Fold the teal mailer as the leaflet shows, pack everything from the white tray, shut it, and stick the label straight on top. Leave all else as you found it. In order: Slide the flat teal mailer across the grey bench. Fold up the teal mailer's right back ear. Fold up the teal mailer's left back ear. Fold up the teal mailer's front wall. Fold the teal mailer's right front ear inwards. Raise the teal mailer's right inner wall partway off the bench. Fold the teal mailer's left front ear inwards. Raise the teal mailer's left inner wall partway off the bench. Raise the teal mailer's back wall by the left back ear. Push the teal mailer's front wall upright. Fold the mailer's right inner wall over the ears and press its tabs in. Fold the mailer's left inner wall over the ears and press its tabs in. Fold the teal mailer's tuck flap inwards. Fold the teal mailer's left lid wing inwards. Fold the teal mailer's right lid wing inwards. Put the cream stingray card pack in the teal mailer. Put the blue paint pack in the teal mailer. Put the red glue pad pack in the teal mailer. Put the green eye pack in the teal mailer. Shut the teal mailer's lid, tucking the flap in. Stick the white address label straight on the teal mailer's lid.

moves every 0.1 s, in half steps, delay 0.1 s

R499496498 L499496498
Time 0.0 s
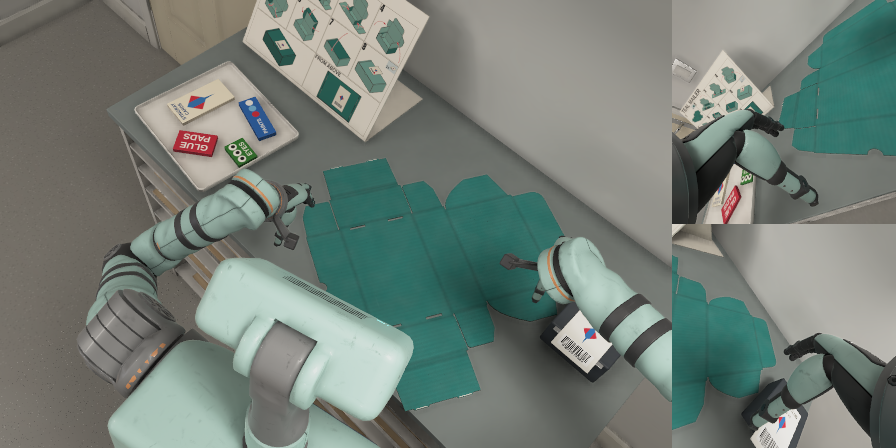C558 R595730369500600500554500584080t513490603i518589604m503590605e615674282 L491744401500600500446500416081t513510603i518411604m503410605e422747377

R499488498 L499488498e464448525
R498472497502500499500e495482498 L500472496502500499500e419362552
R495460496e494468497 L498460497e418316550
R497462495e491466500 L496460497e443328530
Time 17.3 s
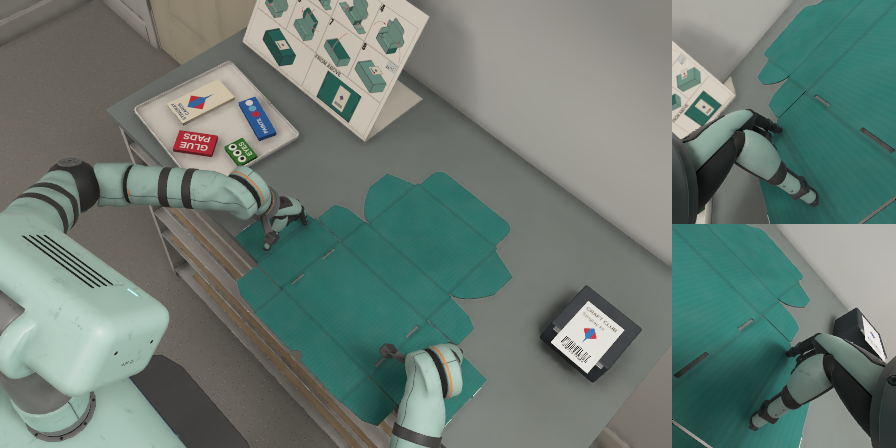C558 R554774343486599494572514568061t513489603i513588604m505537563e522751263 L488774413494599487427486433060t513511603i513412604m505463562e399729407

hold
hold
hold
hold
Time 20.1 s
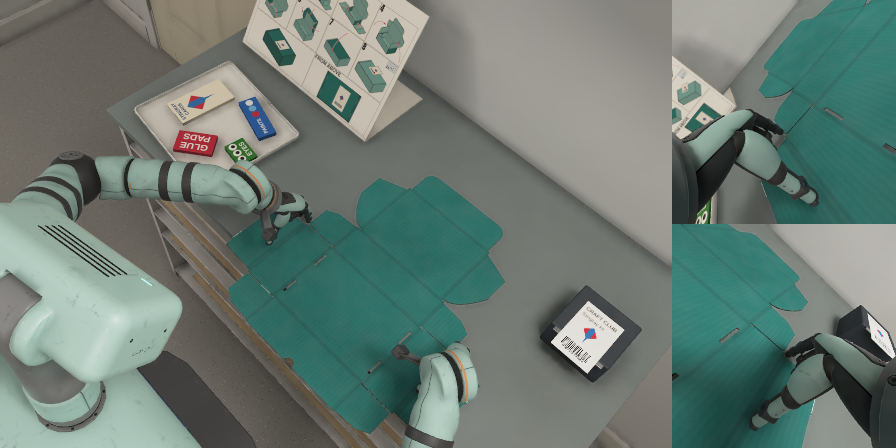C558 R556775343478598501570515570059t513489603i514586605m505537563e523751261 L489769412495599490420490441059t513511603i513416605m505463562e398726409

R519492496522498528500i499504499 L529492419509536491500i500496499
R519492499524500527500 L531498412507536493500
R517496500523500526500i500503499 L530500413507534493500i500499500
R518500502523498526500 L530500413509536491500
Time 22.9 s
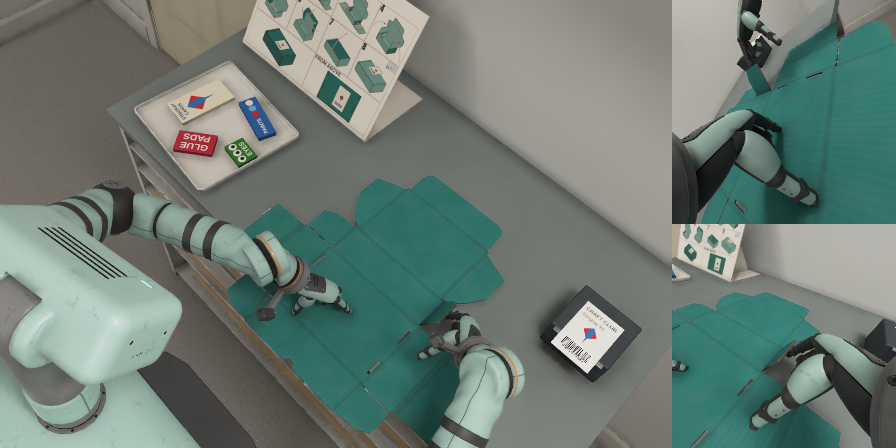C558 R553762356450584521557514581060t513489603i513588604m505537562e527747267 L505776372501600498400501497062t512511603i513410604m505463562e413736401

R458500541489488481500 Lt504497501
R463514541487486482500
R468526535487484482500 Lt504496502
R474532526487486482500 L497504500
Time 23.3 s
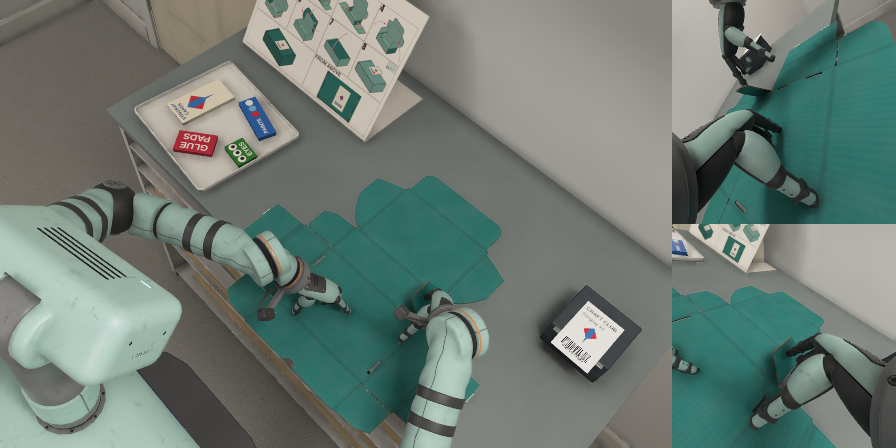C558 R545764365462592509551513585061t513489603i513589604m505537562e527746275 L505776372501600498400501497062t512512603i513411604m505463562e413736401

R479538519492492489500
R485538513
R490522507
hold
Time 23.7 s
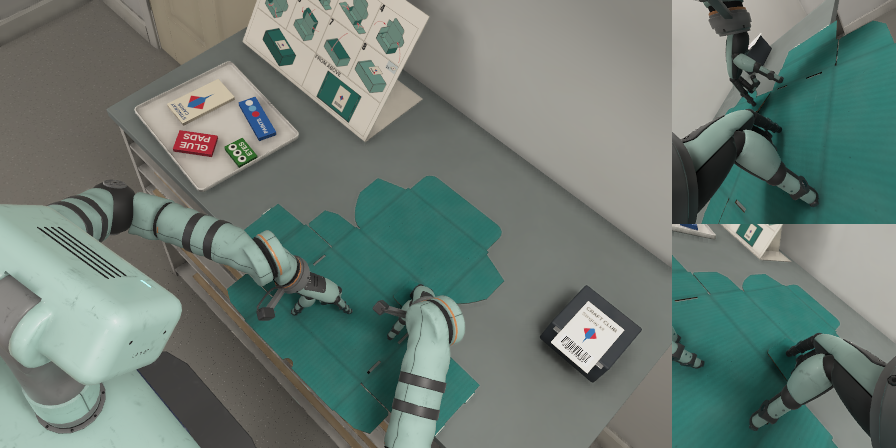C558 R541772369468595502548514587061t513489603i513589604m505537562e525746279 L505776372501600498400501497061t513511603i513411604m505463562e413736401

Ri500499500 Lt504496501
Li499500500
R499492498502498499500i500498500
R500460493501486492500i501497500
R494430485499474484500i501496501e521484502 Li500501500
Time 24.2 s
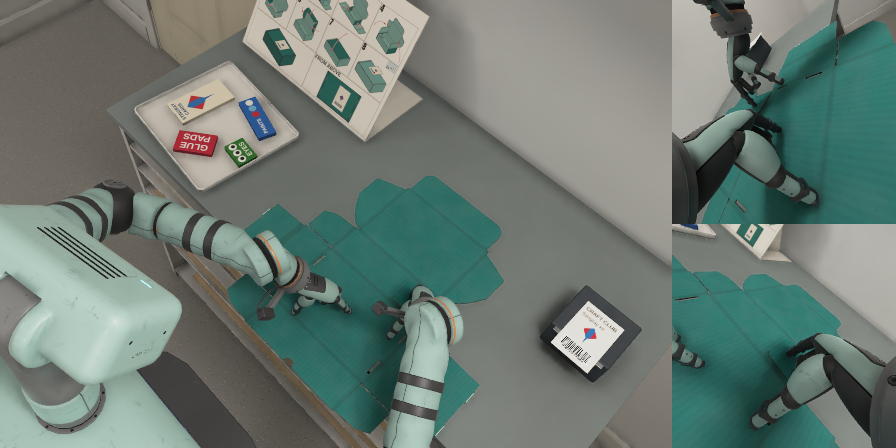C558 R541772369469595503547513587061t513489603i513589603m505537562e525746279 L505776372501600498400501497061t513511603i513410604m505463562e413736401

R464444474498470480500i500498501
R433474467500470478500i500502500
R420498473505472479500i500503500
R421514482511474478500 L499500498
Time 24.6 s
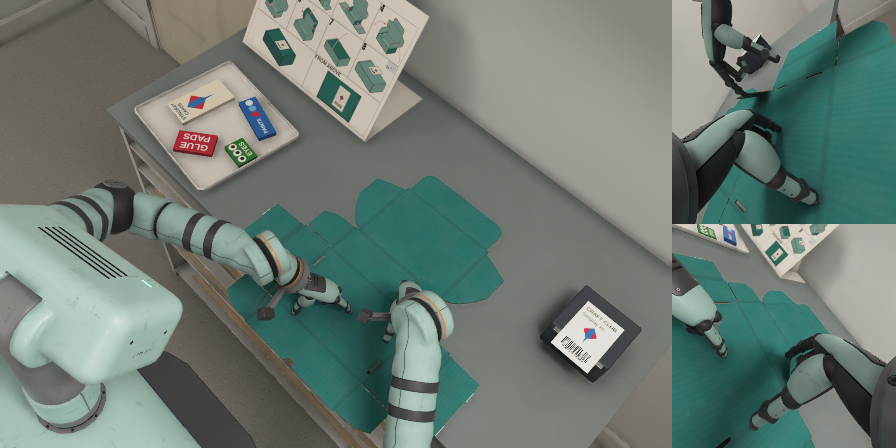C558 R534762364483599498530507595059t513489603i513586604m505537562e526746276 L505776372501600498400500497062t513511603i513410603m505463562e413736401

R423522488513474476500i500501500 L499480498t504495501
R428526492511476478500 L498460504499498498500
R446538496509484481500 L492464527489490498500t499500500
R466546497506490488500 L483482549479482498500t497504499
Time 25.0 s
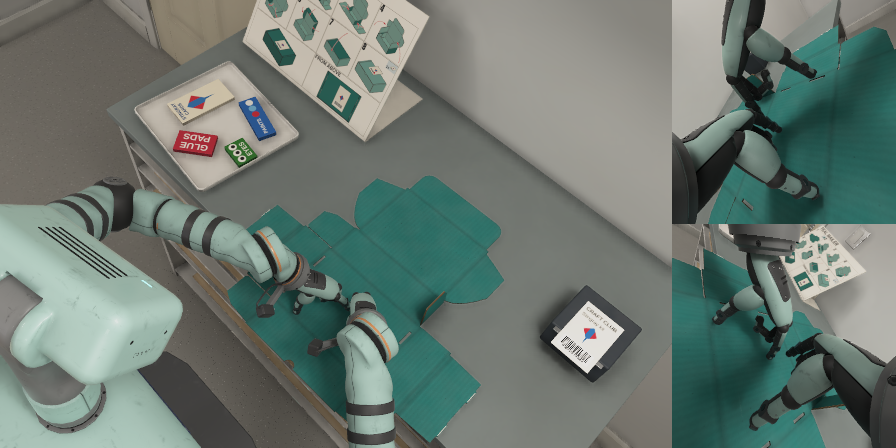C558 R518767361501600505511495599061t513489603i513589604m505537562e519753269 L505772372501600498400501496057t516507604i513411604m505463562e413735402

R483532497504494495500 L481490560473478497500i500497499
L482492561473478497500
L482492561473478497500t499501500i500499500
L481492560473478497500
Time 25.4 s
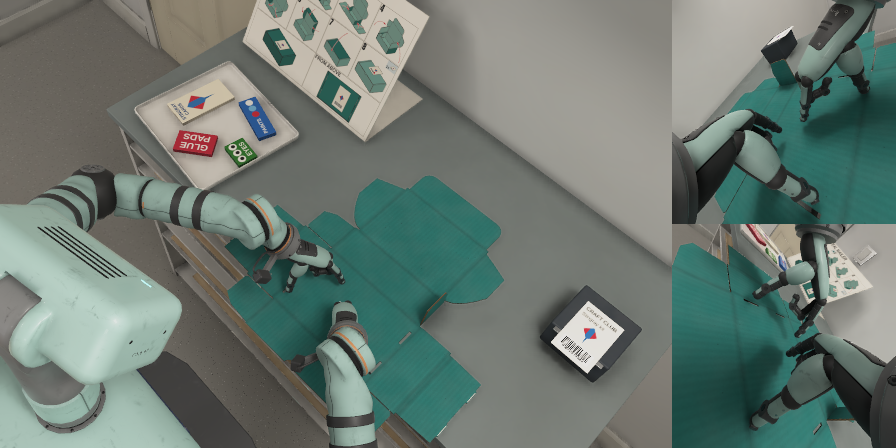C558 R514774361507599508506491599061t513489603i513589604m505537562e516755265 L501769384504598480402500481060t514510603i513411604m505463562e404731406

L481492560474478498500
L481492560476480497500
L480494558476480497500
L481494557473478497500
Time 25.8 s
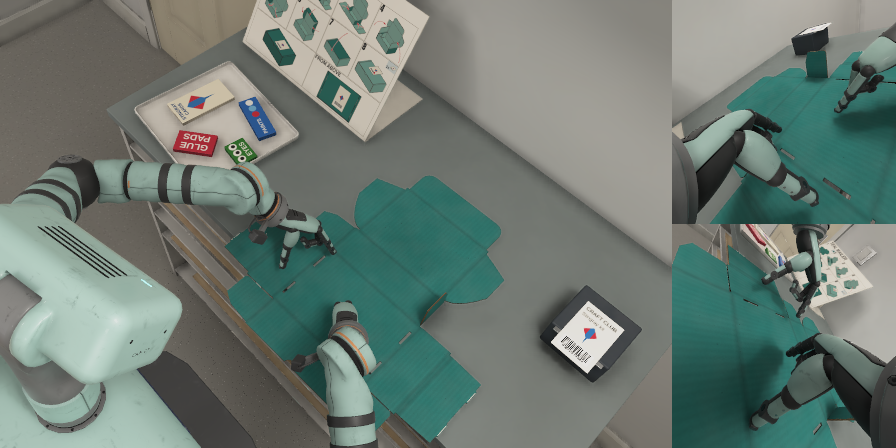C558 R514774361507599508506491599061t513489603i513589604m505537562e516755265 L497768397511592461406497466061t513511603i513411604m505463562e396728408

L482492559473478497500
L481494557476478497500
L480496555476478497500
L481500553476480497500
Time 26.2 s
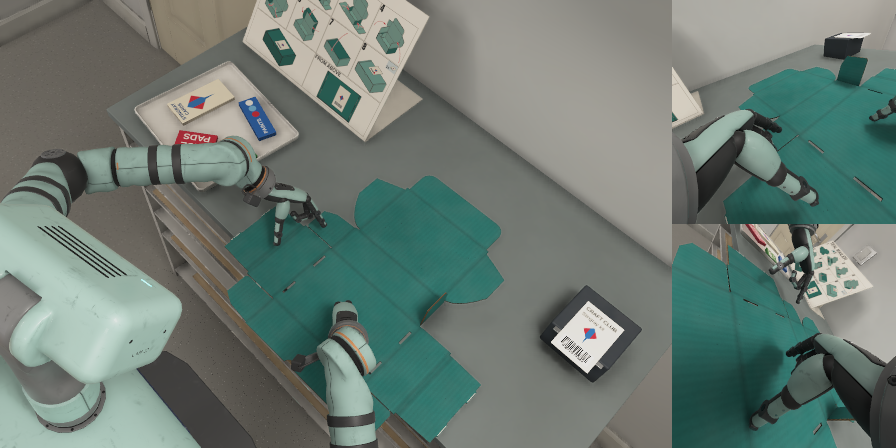C558 R514774361507599508506491599061t513489603i513589604m505537562e516755265 L493767410521582446413490452061t513511603i513411604m505463562e391726409

L480522548482484498500
L480542538487490499500
L487530519
L497508502500498500500
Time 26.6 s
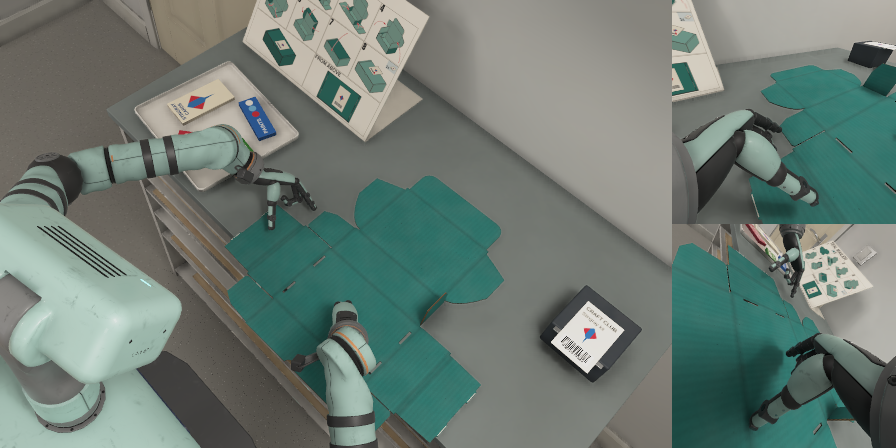C558 R514774361507599508506491599061t513489603i513589604m505537562e516755265 L489772421529572437419484443061t513511603i513411604m505463562e390728407

L500498497
hold
hold
hold
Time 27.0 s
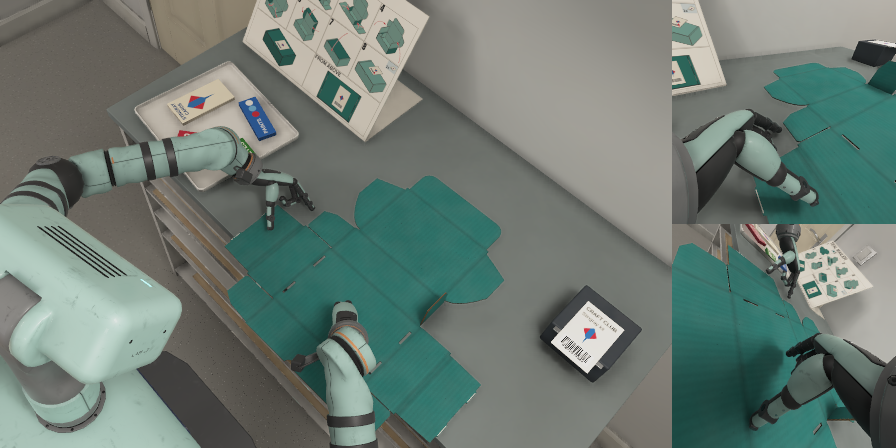C558 R514774361507599508506491599061t513489603i513589604m505537562e516755265 L489773422530572438420483443061t513511603i513411604m505463562e390728407

hold
R500498497
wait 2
L500498497
hold
R499504498503500498500
R499514498508500494500 L498496497
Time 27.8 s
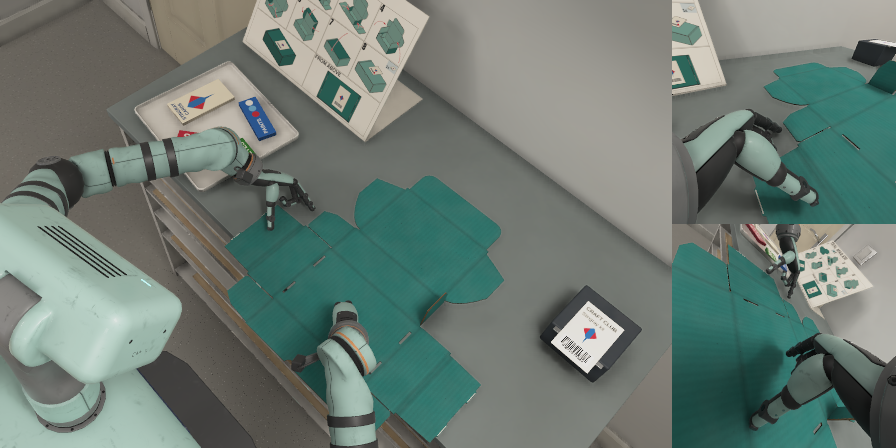C558 R514774361507599509506491599061t513489603i513589604m505537562e516755265 L489773422530572438420483443061t513511603i513411604m505463562e390728407

R498514497510500490500
R497508495512500486500 L499496498
R498504497514500488500 L505496494
L514496485
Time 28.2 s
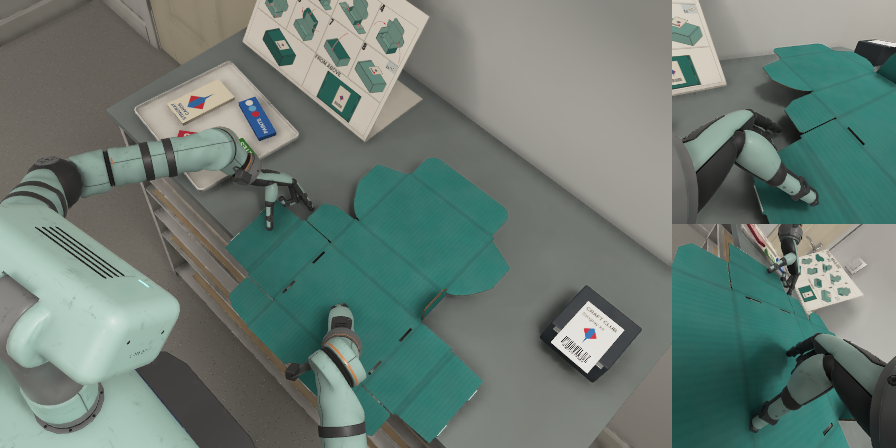C558 R514775361515598516505483598062t512488603i513589604m505537562e514756261 L489773422530572438420484443061t513511603i513411604m505463562e390728407

Rt501502501 L520496479
L523496477
R503506498496500505500t502503501 L518494480500498500500
R506508501486500515500t502504501 L510490486502498499500m501500501
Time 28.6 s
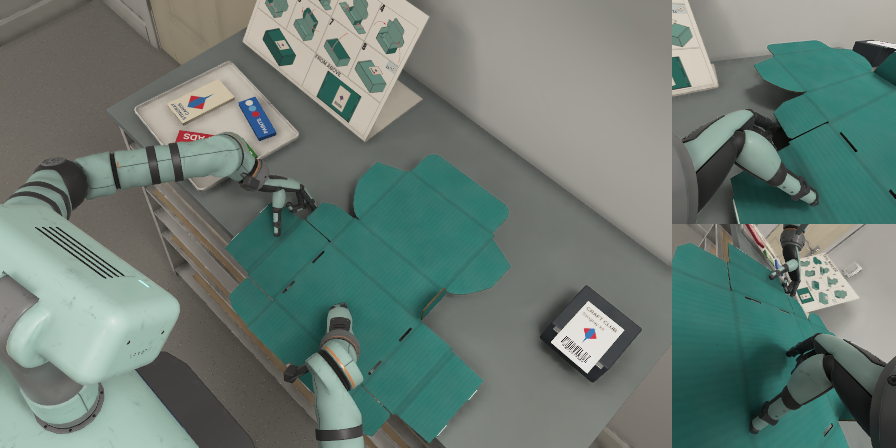C558 R514776361516597517505482598062t512488603i513589604m505537562e513756260 L493773418530572438420483443061t513511603i513411604m505463562e392729407

R507508503480500521500 L508478490506500501500
R507508503480500524500 L514458485513504505500
R506506501484500519500t502504502 L523448477519508509500
L531452468520510511500m499500500
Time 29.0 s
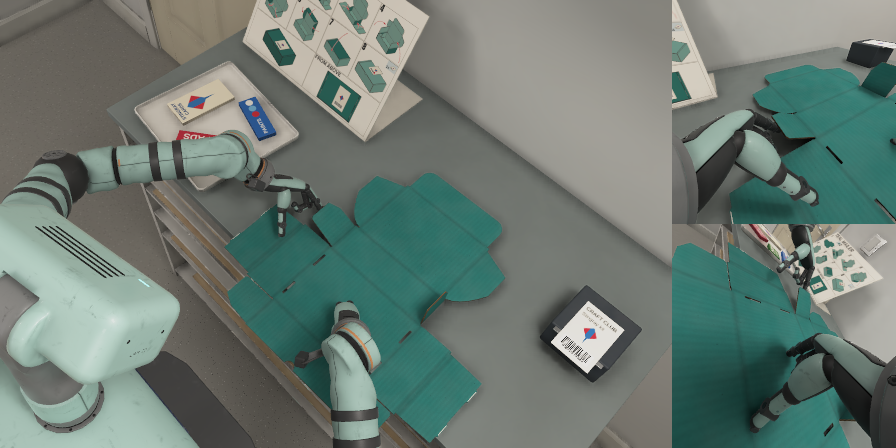C558 R514776362501600503506497600062t512488602i513589604m505537562e517754266 L496767415527577443419486443061t513511603i512410604m506463563e392726409

L537462462520510511500i501501500
Ri500499500 L538476456520510511500
Rt501505501 L542492456520512511500
L542508459521514512500i501501501
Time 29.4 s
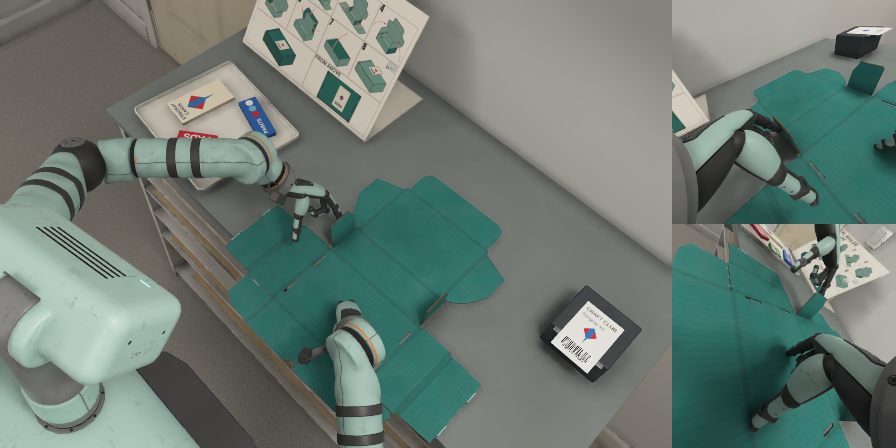C558 R514776362499600501506499600062t513488603i513590604m505537562e517754268 L503761407516587454416487447061t513511603i513411603m505463563e401722412

L535520463521514512500
Ri500498501 L530530469521514512500
R499504498501500502500 L523536474514512510500
Rt501505502 L518540480
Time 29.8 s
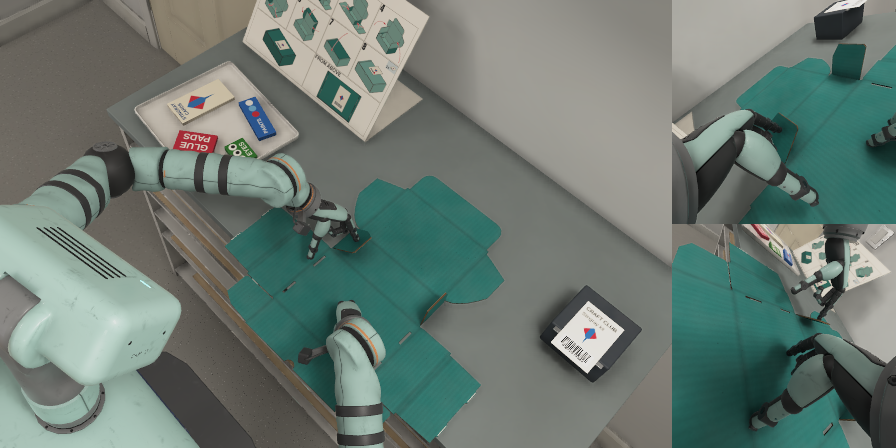C558 R514776362499600500506500600062t513489603i513590603m505537562e518753268 L511767400503594467412487454061t513511603i513411604m505463563e413722411

Ri500497501 L511530488
L503512493502500499500
Rt501506502
hold
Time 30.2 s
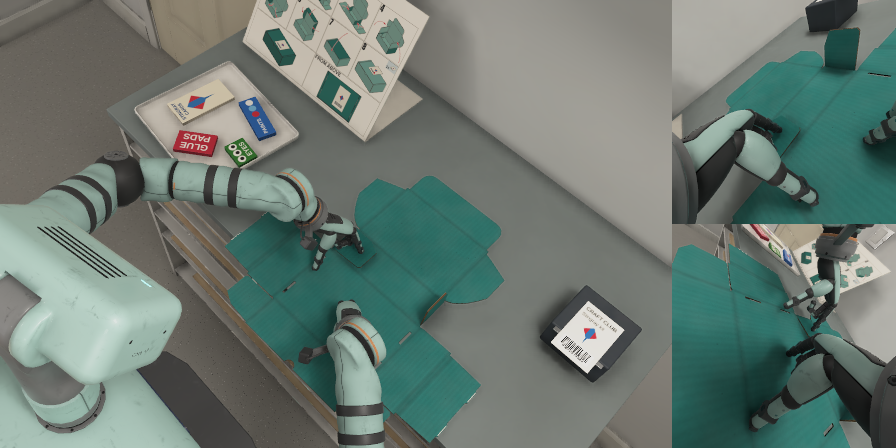C558 R514776362498600501506499600062t513489603i513589604m505537562e518753268 L513773398502595468412487455061t513511603i513411604m505463563e417725408

hold
L496460498508514501500
L487426492517526500500
L476442466520528501500
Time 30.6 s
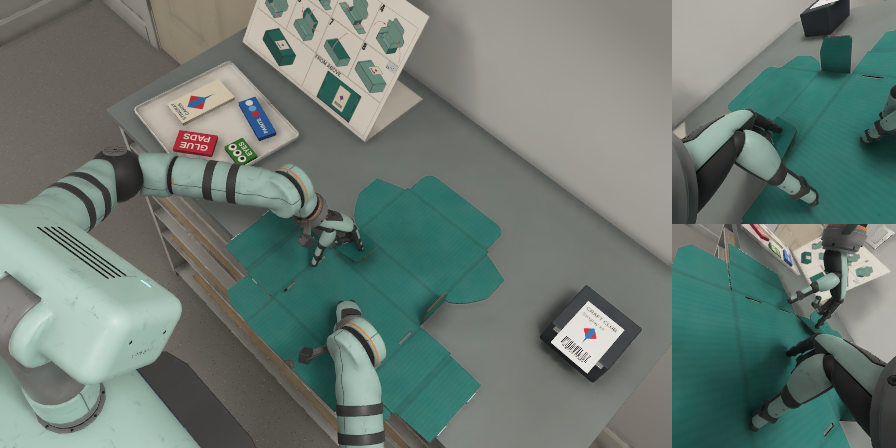C558 R514776362498600501506500600061t513489603i513589604m505537562e518753268 L512767398500596472409489460061t513511603i513412604m505463563e417723409

Ri500497500 L472474439519530499500i500499500
Rt501506502 L484494445515532497500
R500500497 L498502462508534497500
R500480497i500495502 L507504475505536497500
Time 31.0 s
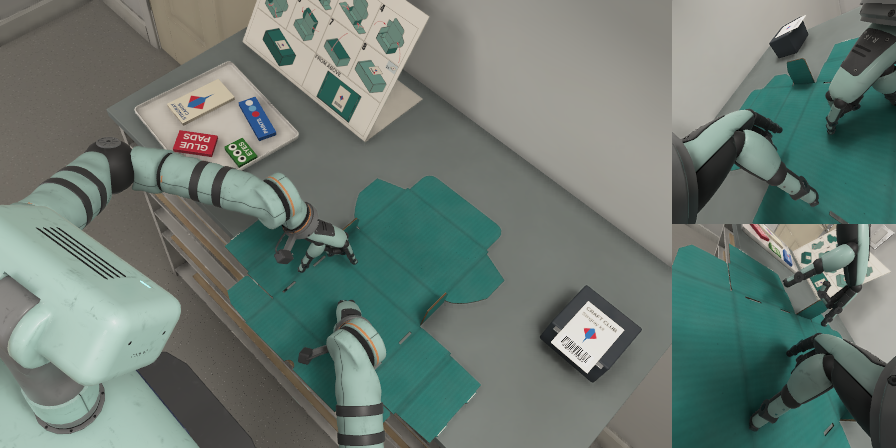C558 R514776362498600501506500600061t513489603i513589603m505537562e518753268 L507762388497599486402494482060t513511603i513412604m505463563e414720411

R498460497502498499500i500494502 L511506480505536497500
R482466488503488490500t500499500i500500501 L512506479505534497500
R467484477507478483500t499496499i500503500 L514504478504534495500
R459494473508472480500i500504499 L515504480504536495500
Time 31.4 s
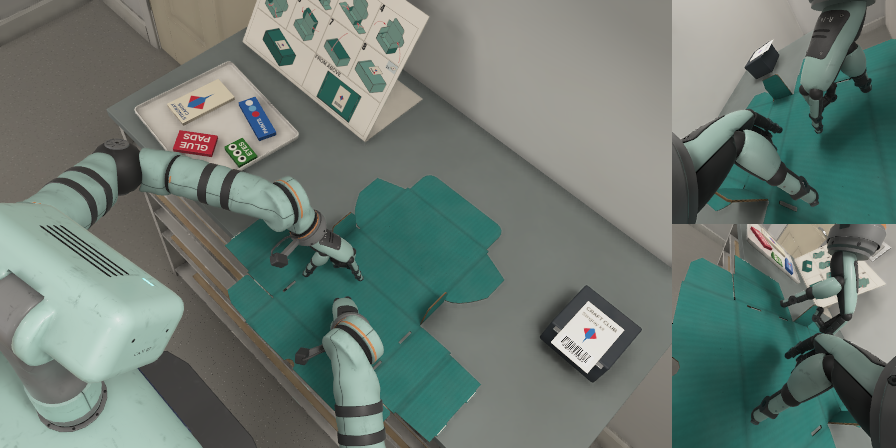C558 R512771360503600502500498600056t513493604i513586605m505537562e519753268 L510764384496599490400497509060t513511603i513412604m505463563e417721411

R459496473508470480500 L513506481504536495500
R462496473508472480500 L513506481504534495500
R463496475508472480500t500499500e496502473 L515506482505534497500
R462498473508472480500 L515508482505536497500
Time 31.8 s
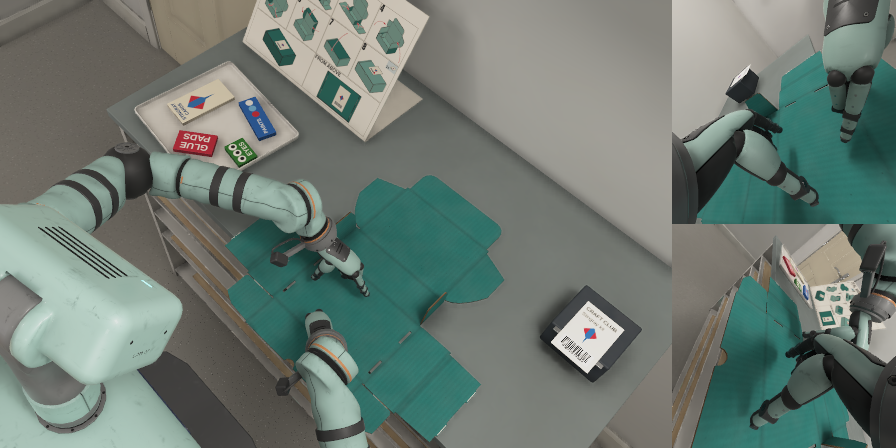C558 R504770355518598511477493597059t513490603i513587604m505537562e519753262 L514766380498600494407500536060t513511603i513412604m505463563e421721409

R460496474508472480500 L512508482504536495500
R462498473506472481500 L511510485504536495500
R462498473506472481500 L510514486505532497500
R462496473508472480500 L508528487505522497500
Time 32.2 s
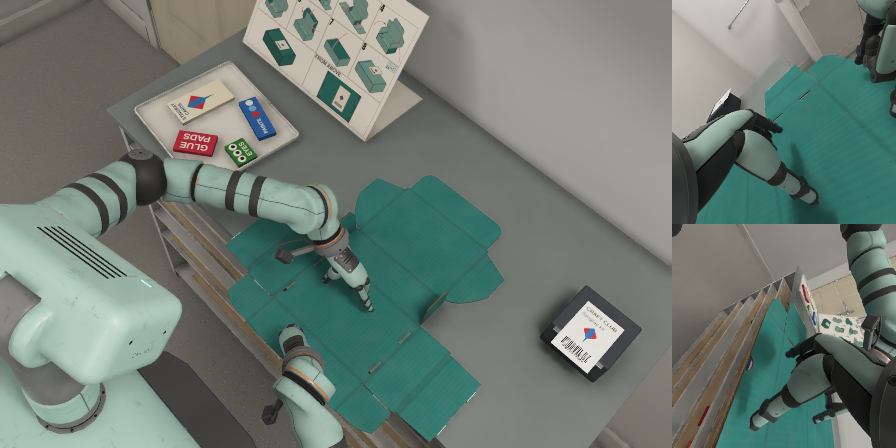C558 R496770349529593522456493589060t513489603i513587604m505537562e519754256 L517769377500600498420501560060t513511603i513412604m505463563e427722407

R462496473508472480500 L508540490503512498500
R466502475508472480500 L503538493
R468508479508472480500 L500526497500500500500
R476524483511480478500 L499514498
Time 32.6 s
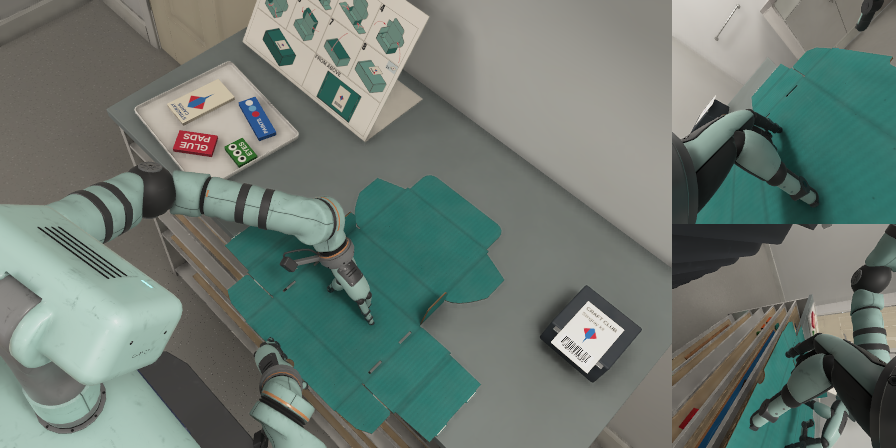C558 R488770344538586535436496577060t513490603i513587604m505537562e520753251 L518776375501600499425501566062t513512603i513412604m505463563e430725403

R487542492516488477500
R507554510518494480500
R523556523516498484500 Lt501497501
R517534517509500489500 Lt501496501i500498499
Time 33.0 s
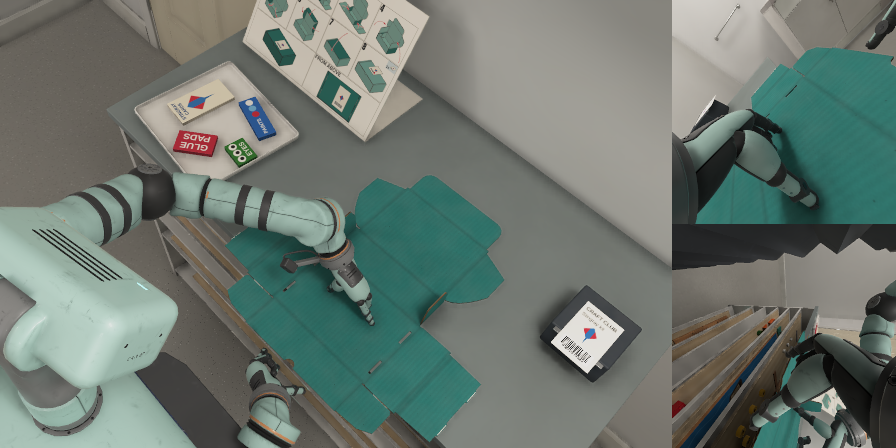C558 R487780345548574548430499571060t513490603i513587604m505537562e518752245 L518776375501600499425501566063t512513602i513412604m505463563e431726402

R506510505
Lt501495502
Li500497499
Lt501494502
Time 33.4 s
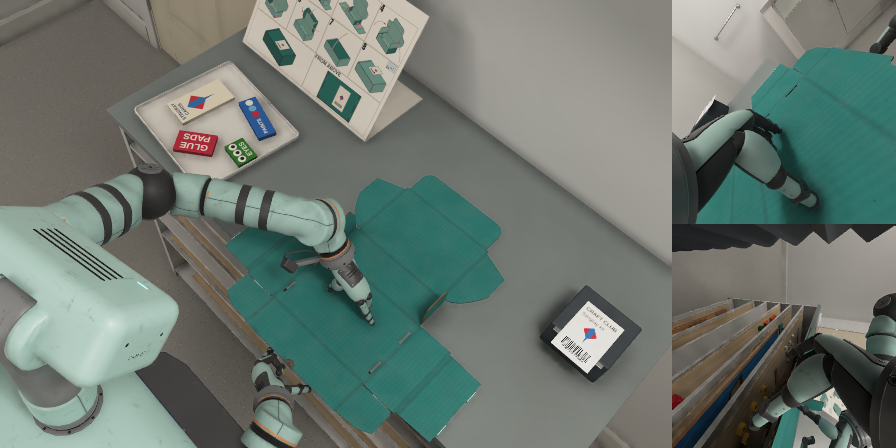C558 R489783346550571550430499571060t513490603i513587604m505537562e518753244 L518776375501600499425501566062t512513602i513412604m505463563e431726402

hold
R501496504 Li501497499
Lt502493502
hold
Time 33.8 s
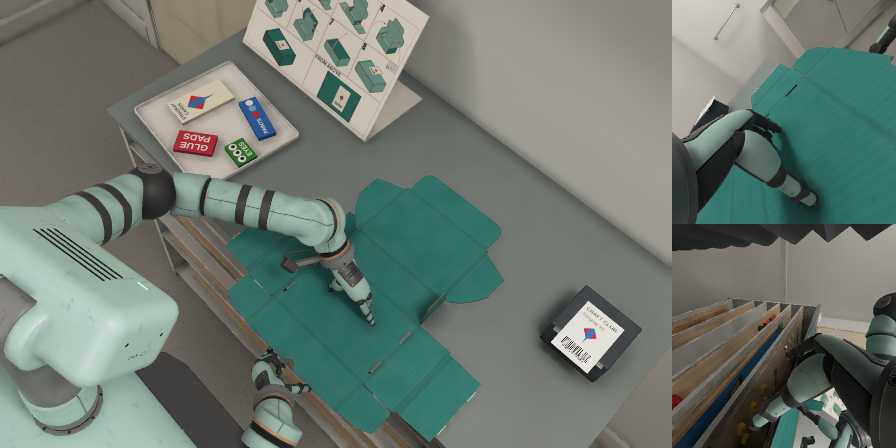C558 R489783347550571550430499571060t513490603i513587604m505537562e518753245 L518776375501600500425501566063t512512603i513411604m505463563e431726402

Lt501493502
hold
Lt501492502
R503488500
R504472502
R506460505 Li500499499
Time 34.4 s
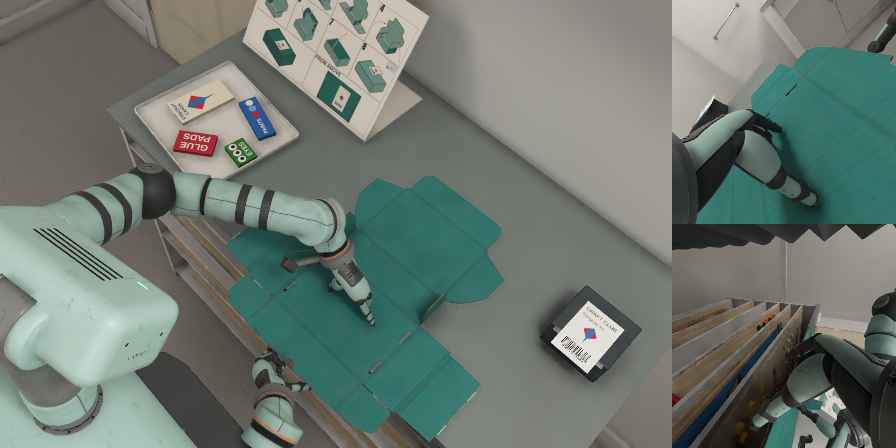C558 R489781347550571550430499571060t513490603i513587604m505537562e518753245 L518776375500600500425500566063t513512603i513410604m505463563e431725402

R507454507 Lt501491502
R514452512501500502500
R521450520500500503500i499502499
R526454526495500506500t497500500i498503499 Lt502493502i500500501
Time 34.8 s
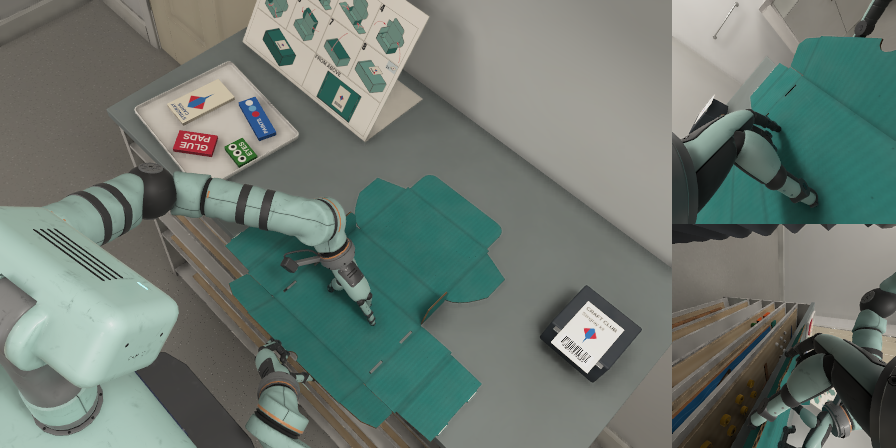C558 R492771349550571550430499571060t515489603i514587605m505537562e521752248 L518776375500600500425500566062t512511603i513410603m505463563e431725402

R532460531490500510500 Lt502494501
R537466535488500514500t496501500i497504498 Lt502495501i501501501
R541476542484500516500
R544486545481500518500 Lt503496500
